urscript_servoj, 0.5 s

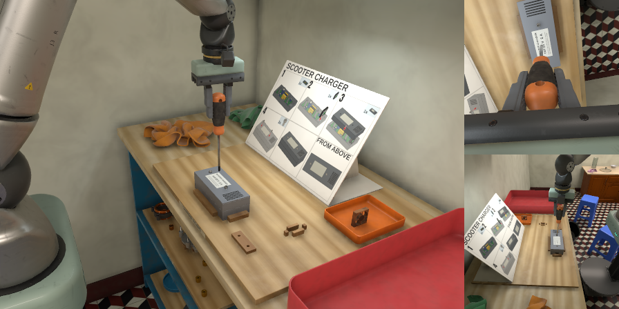R joints 1 22 26 101 -11 60 -54, 506 167 1054, 0 0 -100, -99 12 0, 32. Torso joints 535. Camera 119 -633 1391, 42 79 -45, 88 -47 1
servoj([0.0223, 0.3836, 0.4612, 1.7567, -0.1928, 1.0448, -0.9417])
rq_move(182)
set_torso([0.535])

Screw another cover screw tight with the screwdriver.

servoj([0.2337, 0.3901, 0.6470, 1.7931, -0.2649, 1.0471, -1.7407])
rq_move(204)
